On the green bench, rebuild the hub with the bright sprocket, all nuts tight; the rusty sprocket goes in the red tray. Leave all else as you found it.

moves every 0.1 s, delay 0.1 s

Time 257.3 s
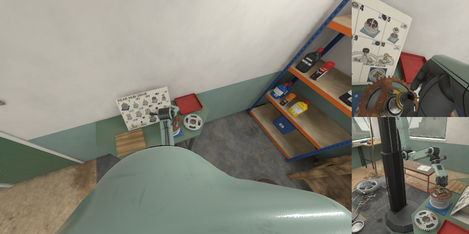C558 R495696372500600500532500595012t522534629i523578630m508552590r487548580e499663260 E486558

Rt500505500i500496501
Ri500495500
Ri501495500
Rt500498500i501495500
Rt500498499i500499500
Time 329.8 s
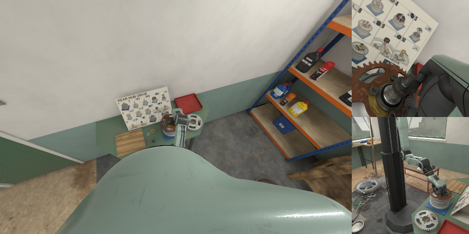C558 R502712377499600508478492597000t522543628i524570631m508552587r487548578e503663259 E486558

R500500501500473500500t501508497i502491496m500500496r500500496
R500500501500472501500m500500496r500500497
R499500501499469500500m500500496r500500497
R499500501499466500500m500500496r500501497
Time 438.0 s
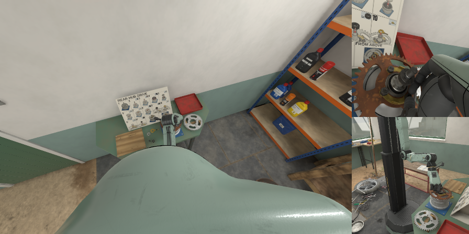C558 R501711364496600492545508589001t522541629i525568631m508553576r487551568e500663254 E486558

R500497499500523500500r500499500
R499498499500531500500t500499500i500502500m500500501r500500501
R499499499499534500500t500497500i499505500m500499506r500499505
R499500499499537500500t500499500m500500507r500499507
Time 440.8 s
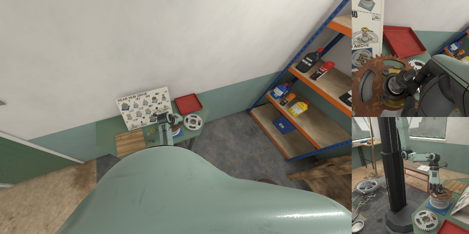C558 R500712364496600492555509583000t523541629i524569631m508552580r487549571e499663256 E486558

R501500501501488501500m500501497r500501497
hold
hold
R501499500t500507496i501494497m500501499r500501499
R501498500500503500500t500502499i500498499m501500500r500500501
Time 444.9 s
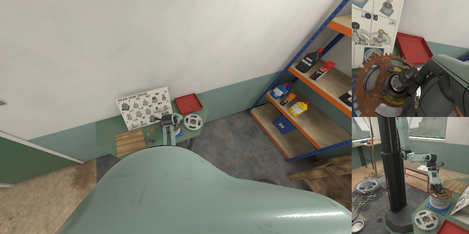C558 R500711364497600492545508589002t523541630i525568631m508554576r487552568e500663255 E486558

R500498500500509500500i499501500
R500497499500523501500
R499498499500531501500t500498500i500502500
R499499499500534500500t500497500i500505500m500499506r500499505
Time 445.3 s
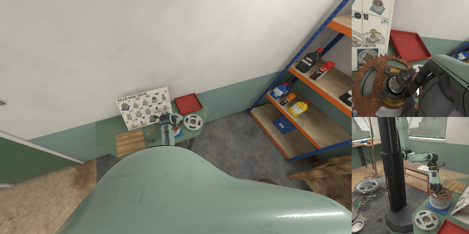C558 R500710364494600494564509576002t523540630i524569631m508553577r487550569e498663258 E486558

R499500499499537499500t499499499m500498508r500499507
R499501498499538500500t499501499m500499509r500499507
R499502499499539500500m500500507r500500506
R499503499499541500500r500500504
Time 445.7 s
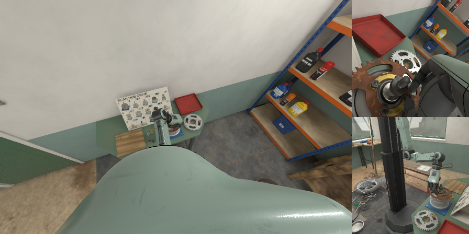C558 R500711363491600498595509530005t522539629i524573631m508552586r487548576e495661269 E486558

R498502499499537499500
R499501499499521499500r500500501
hold
hold
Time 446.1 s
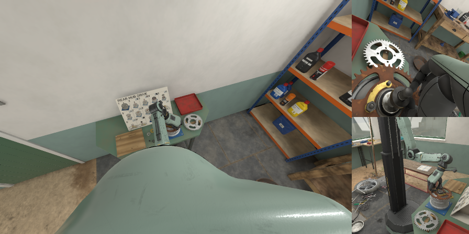C558 R500712363492600501599508489004t522539629i524573631m508552589r487549579e493658277 E486558

hold
hold
Rt500502500i500497499m500501501
R500501501500499500500t500505500i500494499
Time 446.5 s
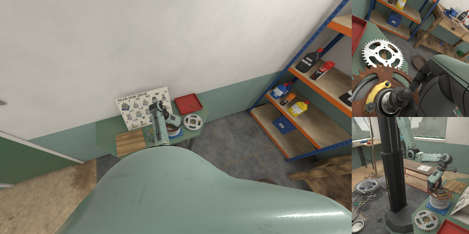C558 R500712363492600501599508489004t522539629i524573631m508552589r487549579e493658278 E486558

R500500500500498501500
R500500499500497500500t500499500i500495500
R501500500500493500500t500500499i500499499
R501500500500486500500t501504497i501496497m500500497r500500498
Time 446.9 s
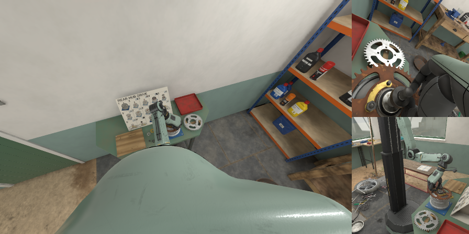C558 R500712363492600500599508493001t522541629i524568631m508553590r487549579e493658276 E486558

R501500501500474500500t501509496i501494496m500499496r500500496
R501500501500463500500t501510495i501493496
R501500501501460500500m500500496r500500497
R501500501501462500500m500500496r500500497
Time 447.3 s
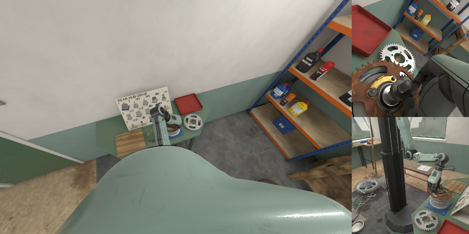C558 R500712363492600496593509536000t523541629i524568630m508552586r487549576e496662265 E486558

R501500502500464500500m500500496r500500497
R501500502500465500500m500500496r500501497
R501500502501466501500m500500496r500501497
R501500501501475501500
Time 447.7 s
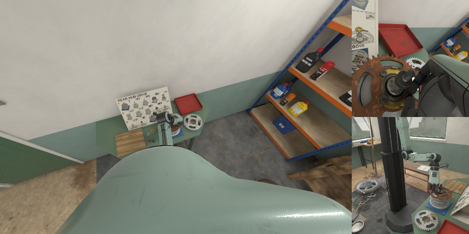C558 R500712364495600492560509580001t523541629i524568630m508552580r487549572e499663256 E486558

R501500501501489500500t500510495m500500497r500501497
hold
Rm500501498r500501498
hold
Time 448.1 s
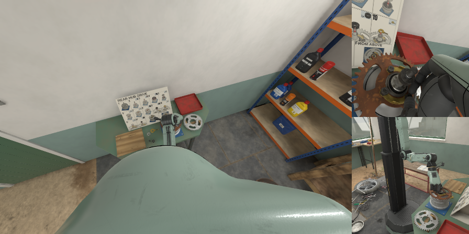C558 R500712364497600492546508589001t523541629i525568630m508552577r487550569e500663255 E486558

R501499500t500505498i501496498
R501498500t501500500i500499500m500499501r500500501
R501497500500508500500t500499500i500501500
R500497500500521500500t500499500
R499498499500530501500t500498500i500502500
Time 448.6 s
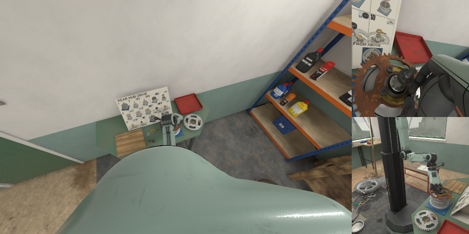C558 R500711364496600493554508584001t523540629i525568630m509552577r487551569e499663256 E486558

R499499499500534500500i499504500m500500505r500498505
R499500499499536500500t499500499i499504500m500500507r500499506
R499501498499538500500m500500507r500499507
R499501499499539500500m499500507r500499506
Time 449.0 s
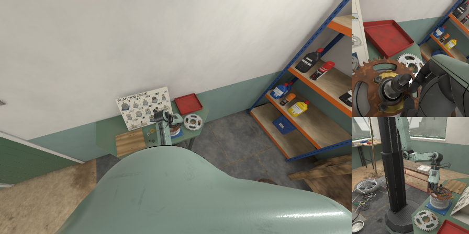C558 R500711363492600496589509545004t523539629i524573630m509552583r487549574e496662265 E486558

R499502499499541500500
R498503499499538500500
R499502499499522499500m500501502r500500501
R500500500499507499500
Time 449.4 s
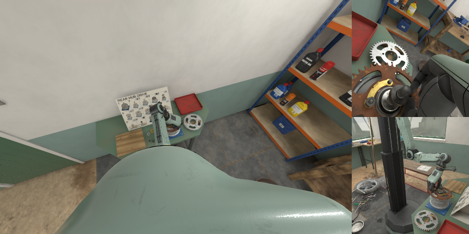C558 R500712363491600501599509491004t522539628i524573630m508552588r487548579e493658277 E486558

hold
hold
hold
hold
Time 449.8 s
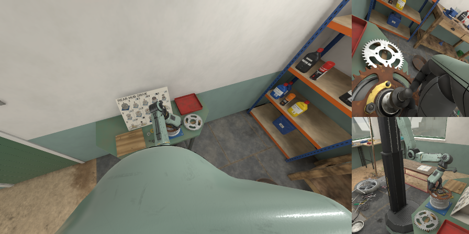C558 R500711363492600501599508489005t522539628i524573630m508553589r487548579e492658278 E486558

Rt500503500i500497500
R500501500500499501500t500504500i500495500
R500500499500498501500
R500500499500497500500t500499500i500495500
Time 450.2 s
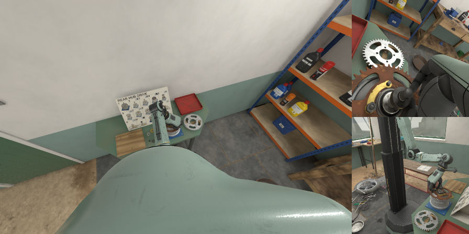C558 R499712363491600501599509490001t522541629i524570631m508553589r487548579e493658278 E486558

R501500500500493500500t500498500i500495500
R501500501500486500500t500501499i500499499
R501500501500474500500t501505498i501497497m500500497r500500498
R501500501501463500500t501509496i501494496m500500496r500500496
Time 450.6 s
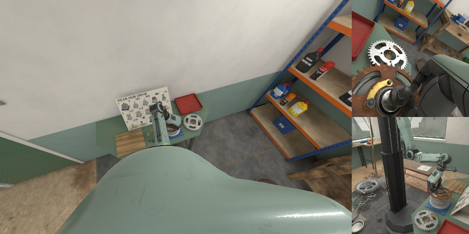C558 R500712363491600499599509507001t522540629i524568631m508553589r487548579e494660272 E486558

R501500501501460500500t501510496
R501500501501462500500i501493497m500500496r500500496
R501500501500464500500i501492496m500500496r500500497
R501500502500465500500t501510495m500500496r500500497
